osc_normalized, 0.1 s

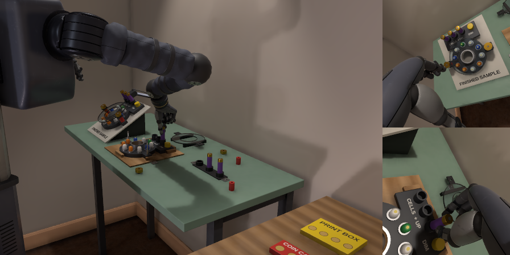R 587 -82 83, 1 0 -100, 97 26 1, 8, tips 15 31 124, 15 63 126, 7 45 63, -10 42 56, -22 42 51. L 461 315 273, 1 0 -100, -99 17 -1, 96, tips 15 12 123, 21 -106 124, 4 -106 125, -13 -107 122, -28 -104 102. Base. Camera -576 -920 526, 82 49 -29, 52 -86 1

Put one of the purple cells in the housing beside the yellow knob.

[0.000, 0.000, 0.000, 0.000, 0.000, 0.000, 0.71, 0.000, -0.014, 0.000, -0.003, 0.014, 0.000, 0.000, -0.007, 0.009, 0.002, -0.007, 0.007, -0.001, -0.006, 0.013, 0.000, 0.000, 0.000, 0.000, 0.000, 0.000, -1.00, 0.000, 0.000, 0.000, 0.000, 0.000, 0.000, 0.000, 0.000, 0.000, 0.000, 0.000, 0.000, 0.000, 0.000, 0.000, 0.000, 0.000, 0.000]
